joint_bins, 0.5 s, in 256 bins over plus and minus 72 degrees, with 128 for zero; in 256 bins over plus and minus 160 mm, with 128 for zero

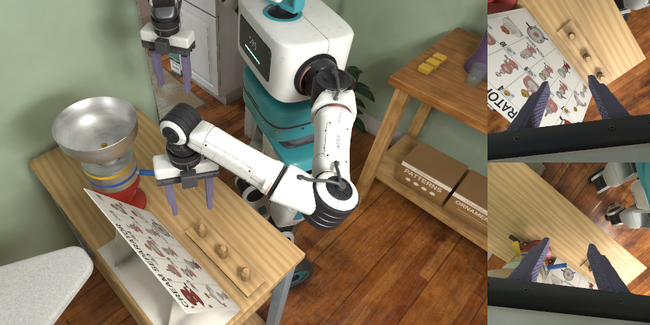R joints 120 25 -94 109 -62 90 31, 359 -60 369, 0 -1 -100, -79 62 -1, 70. L joints 85 62 -71 110 -87 104 130, 420 299 287, 0 0 -100, -99 14 0, 70. Torso joints 392. Base. Camera 512 805 1001, -27 -61 -74, -93 37 3

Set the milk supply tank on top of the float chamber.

done
